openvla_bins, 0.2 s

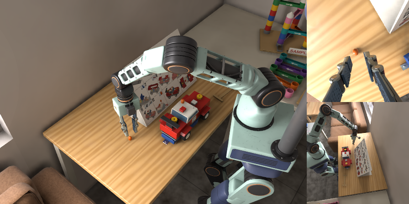R -101 121 1360, 6 75 66, 87 -36 33, 31. Base. Camera 1138, 1 -69 -73

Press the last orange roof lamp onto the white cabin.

125 132 130 128 128 128 57 128 128 128
